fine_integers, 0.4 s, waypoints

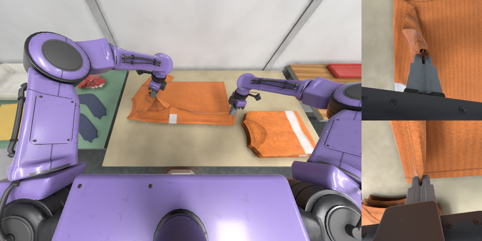R 503 -314 874, -20 0 -98, 98 0 -20, 4. L 563 154 966, -2 36 -93, 96 -25 -12, 3. Base. Head 0 62. Camera 114 0 1500, 47 0 -88, 0 -100 0
50251,-31383,87379,-21093,-21175,2113,402,56308,15377,96600,-22536,-17007,-2902,288,0,0,0,8,10829

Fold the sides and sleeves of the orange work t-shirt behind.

51494,-31379,86212,-20803,-20858,2729,0,59874,15374,93351,-23877,-16250,-2030,0,-14,0,0,-8,10822
